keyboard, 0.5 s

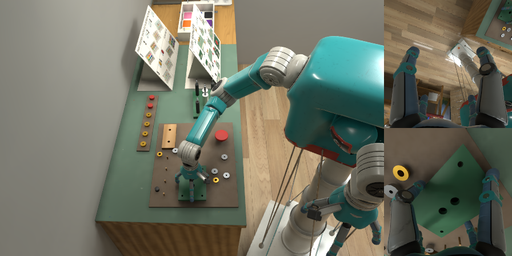R -64 1130 648, 0 100 1, -100 0 2, 106, tips 0 -60 124, 87 0 116, 0 59 123, -90 0 113. L 275 658 263, 0 100 0, -88 0 48, 126, tips 0 73 123, 73 0 123, 0 -73 123, -73 0 123. Base. Camera 1165, -4 77 64, 100 6 0

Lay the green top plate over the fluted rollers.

R> d5 r51 w37 x15 thumb 0 1 0 index -2 0 1 ring 7 0 4
